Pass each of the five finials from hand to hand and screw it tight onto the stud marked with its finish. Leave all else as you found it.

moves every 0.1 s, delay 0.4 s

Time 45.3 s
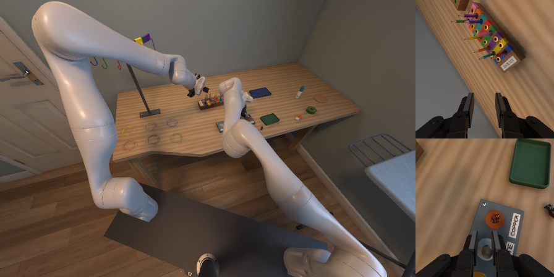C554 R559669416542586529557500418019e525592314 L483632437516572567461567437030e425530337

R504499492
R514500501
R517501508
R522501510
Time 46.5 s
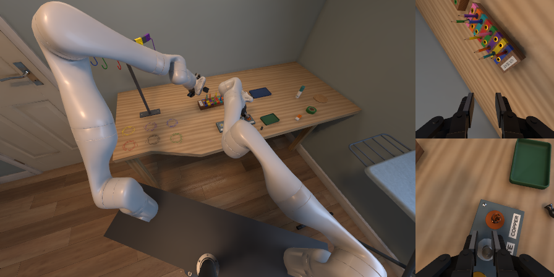C554 R559669416542586529557500418019e525593314 L483632437516572567461567437030e425530337

R504499492
R513500500
R517500507
R521501510
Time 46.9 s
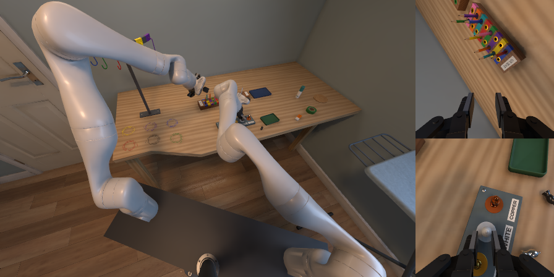C554 R553669411542586530558500418018e520591309 L483632437516572567461567437030e426530337

R517501510
R506501511
R496501508
R487500499
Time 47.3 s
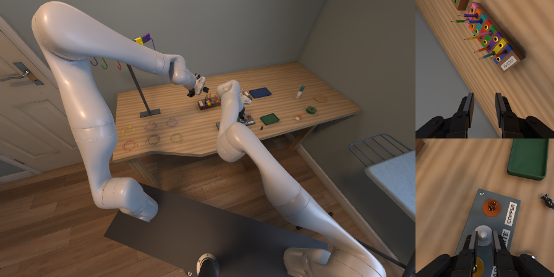C554 R557669413541586530558501419019e522590311 L483632437516572567461567437030e426530337

R482500492
R478500490
R485500490e486500489
R494500489
